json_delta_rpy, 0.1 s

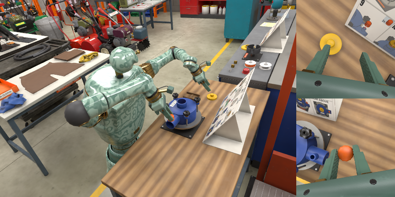R 470 -69 1090, 40 24 -89, 54 -84 1, 29. L 463 414 966, 48 23 -85, 43 -90 0, 60. Base. Camera 879 -692 1717, -53 63 -57, 81 57 -13

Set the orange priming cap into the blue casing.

{"right": {"position": {"x": -17.1, "y": 17.3, "z": -0.7}, "rotation": {"roll": 0.2, "pitch": -0.1, "yaw": 2.0}, "grip": 0.00}}
